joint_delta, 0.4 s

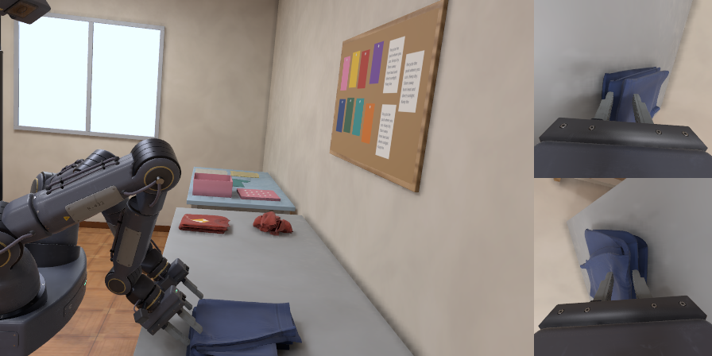R joints -14 65 4 126 -148 65 68, 464 -77 62, 76 -2 -65, -65 2 -76, 34. L joints -60 88 -51 129 0 -49 -37, 468 114 62, 76 -2 -65, 65 -2 76, 35. Torso joints 585. Base. Camera 436 -1116 642, 17 97 -16, 98 -15 10

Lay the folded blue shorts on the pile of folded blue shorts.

R482413526541595408442501 L481389486545398586500500 B500500500
